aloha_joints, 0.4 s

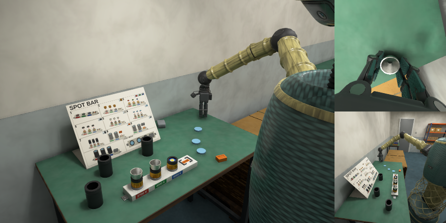R joints 140 63 5 86 -63 -56 -25, 657 -738 833, 0 -1 -100, 41 -91 1, 44. Torso joints 618. Base. Camera 111 634 1496, 47 -78 -41, -86 -51 0
[2.445, 1.101, 0.082, 1.505, -1.108, -0.980, -0.441, 0.39, 0.618, 0.000, 0.000, 0.000]

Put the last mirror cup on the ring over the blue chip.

[2.468, 1.098, 0.073, 1.511, -1.106, -0.992, -0.440, 0.34, 0.618, 0.000, 0.000, 0.000]
